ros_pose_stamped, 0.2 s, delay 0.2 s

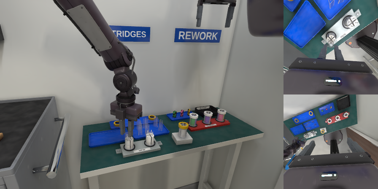R 443 30 496, 0 0 -100, 0 -100 0, 110. L 301 380 95, 1 -1 -100, -53 -85 0, 25. Base. Camera -216 367 439, 94 -8 -34, -8 -100 2
right_pose: {position: {x: 0.4432, y: 0.0298, z: 0.4960}, orientation: {x: 1.000, y: 0.000, z: -0.001, w: 0.001}}
right_gripper: {position: 0.1100}
left_pose: {position: {x: 0.3012, y: 0.3799, z: 0.0948}, orientation: {x: 0.961, y: -0.276, z: 0.004, w: 0.002}}
left_gripper: {position: 0.0246}
base: {forward: 0.0000, left: 0.0000, turn_left: 0.000}

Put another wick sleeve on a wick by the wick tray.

right_pose: {position: {x: 0.4432, y: 0.0300, z: 0.4960}, orientation: {x: 1.000, y: 0.000, z: -0.001, w: 0.001}}
left_pose: {position: {x: 0.3004, y: 0.3797, z: 0.0846}, orientation: {x: 0.961, y: -0.276, z: 0.012, w: 0.005}}
left_gripper: {position: 0.0228}
